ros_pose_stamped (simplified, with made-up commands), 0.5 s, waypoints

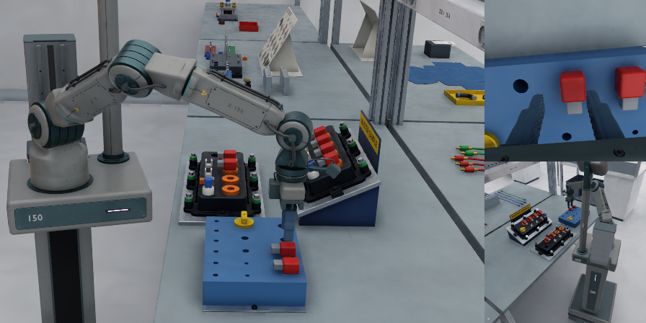R 508 457 117, -1 -1 -100, 97 -25 -1, 44. Base. Camera 1747 -28 780, -89 27 -36, 28 96 3
pose: {position: {x: 0.5079, y: 0.4575, z: 0.1166}, orientation: {x: -0.791, y: -0.612, z: 0.006, w: 0.000}}
gripper: {position: 0.0442}
base: {forward: 0.0000, left: 0.0000, turn_left: 0.000}

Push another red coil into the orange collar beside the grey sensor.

pose: {position: {x: 0.5171, y: 0.4581, z: 0.1144}, orientation: {x: -0.791, y: -0.611, z: 0.003, w: -0.001}}
